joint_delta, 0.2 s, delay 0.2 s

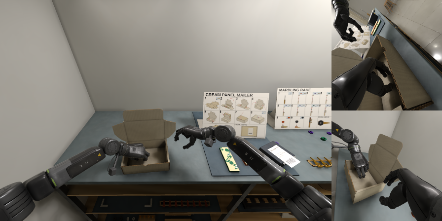R joints 42 37 -44 92 -97 47 165, 517 -78 142, 2 45 -89, 67 65 35, 40, tips 15 20 124, 24 74 125, 6 74 125, -10 41 65, -22 39 59. L joints 46 41 -63 86 -99 44 117, 508 142 20, 35 -2 -94, -9 99 -5, 25, tips 15 -27 124, 24 -67 125, 6 -66 125, -10 -40 66, -22 -39 60. Torso joints 381. Base. Head 0 35. Camera 77 1 650, 82 0 -57, 0 -100 0

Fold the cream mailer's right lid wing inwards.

R376397727519380615572499t500500500i500500500m500499499r500500499l500500500 L497492493489490497501508t499500500i503483502m500500500r500499500l501500500 B500500500
